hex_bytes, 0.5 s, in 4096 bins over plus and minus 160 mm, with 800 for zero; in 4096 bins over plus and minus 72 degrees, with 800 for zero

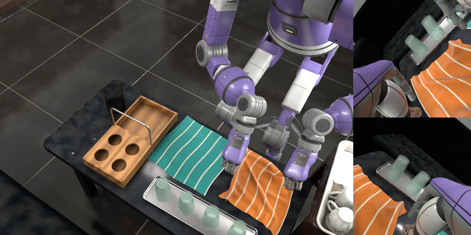R 188 963 546, -2 100 -4, -46 -4 -88, 6, tips 16 32 124, 16 61 125, 7 44 74, -10 40 66. L 364 960 487, 14 98 -12, 59 1 81, 6, tips 15 -32 124, 15 -61 125, 6 -44 74, -10 -40 66. Base. Camera 1485, 0 79 62, 100 0 0

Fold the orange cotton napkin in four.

825AC17DB7DF7FF801F138008008008008008008008008008008008008399617C17E07BC7D8F06800800800800800800800800800800800800800800800
